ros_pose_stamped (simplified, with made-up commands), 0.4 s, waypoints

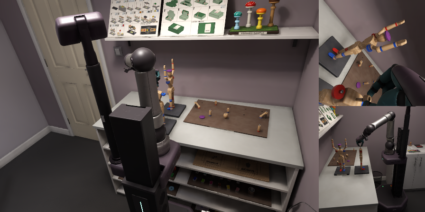R 425 145 322, -7 -41 -91, 98 -17 0, 1, tips 16 36 124, 16 59 125, 7 45 63, -10 43 56, -22 42 51. Base. Camera -644 -398 859, 77 39 -50, 39 -91 -10
pose: {position: {x: 0.4255, y: 0.1448, z: 0.3218}, orientation: {x: 0.748, y: 0.629, z: -0.162, w: 0.136}}
gripper: {position: 0.0011}
thumb: {thumb_x: 0.0163, thumb_y: 0.0360, thumb_z: 0.1239}
index: {index_x: 0.0162, index_y: 0.0592, index_z: 0.1254}
middle: {middle_x: 0.0067, middle_y: 0.0450, middle_z: 0.0630}
ring: {ring_x: -0.0101, ring_y: 0.0434, ring_z: 0.0559}
little: {little_x: -0.0218, little_y: 0.0415, little_z: 0.0511}
base: {forward: 0.0000, left: 0.0000, turn_left: 0.000}

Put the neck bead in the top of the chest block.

pose: {position: {x: 0.4241, y: 0.1411, z: 0.3132}, orientation: {x: 0.750, y: 0.625, z: -0.153, w: 0.153}}
gripper: {position: 0.0000}
thumb: {thumb_x: 0.0180, thumb_y: 0.0517, thumb_z: 0.1180}
index: {index_x: 0.0187, index_y: 0.0428, index_z: 0.1194}
ring: {ring_x: -0.0102, ring_y: 0.0437, ring_z: 0.0556}
little: {little_x: -0.0211, little_y: 0.0407, little_z: 0.0520}
base: {forward: -0.0004, left: 0.0003, turn_left: 0.000}
